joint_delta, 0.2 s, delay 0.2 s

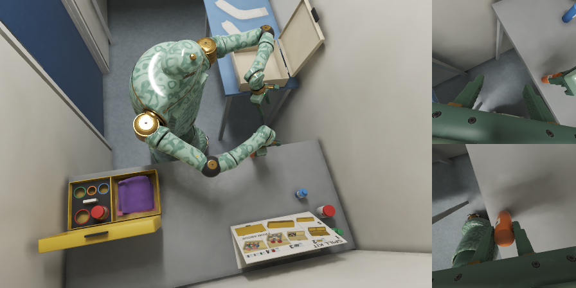R joints 92 4 -87 72 116 -108 62, 535 22 75, 0 0 -100, 65 -76 0, 31. L joints 105 55 -84 136 105 -110 116, 468 204 205, 50 1 -87, 0 -100 -1, 70. Torso joints 259. Base. Camera 507 -517 1304, -13 35 -93, 86 50 7

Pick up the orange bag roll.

R517512499526521489522469 L501500500501501499501500
